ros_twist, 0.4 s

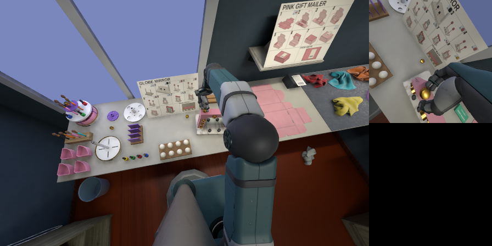R 130 563 286, 14 -59 -80, -19 77 -61, 33, tips 15 23 124, 23 71 125, 7 71 125. Base. Head 80 67. Camera -50 231 913, 7 38 -92, 99 -17 0

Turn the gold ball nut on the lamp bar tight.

twist: {linear: {x: -0.010, y: -0.007, z: 0.000}, angular: {x: 0.00, y: 0.01, z: 2.11}}
gripper: {position: 0.033}
thumb: {thumb_x: 0.000, thumb_y: 0.000, thumb_z: 0.000}
index: {index_x: 0.000, index_y: 0.000, index_z: 0.000}
middle: {middle_x: 0.000, middle_y: 0.000, middle_z: 0.000}
cmd_vel: {linear: {x: 0.000, y: 0.000}, angular: {z: 0.000}}
head: {pan: 0.00, tilt: 0.00}
